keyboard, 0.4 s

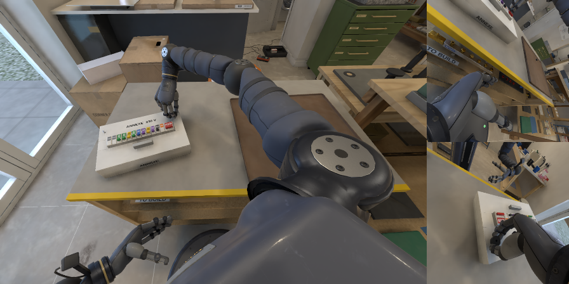R -170 466 513, 1 100 0, -29 0 -96, 17, tips 17 29 125, 24 61 125, 6 61 125, -10 40 63, -22 39 57. L -133 521 55, 98 18 9, 16 -42 -89, 96, tips 15 12 123, 21 -106 124, 4 -106 125, -13 -107 122, -28 -104 102. Base. Head -43 53. Camera 544, 0 80 61, 100 0 0

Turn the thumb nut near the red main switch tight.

R> e7 x15 ring 0 0 -3 little 1 1 -2
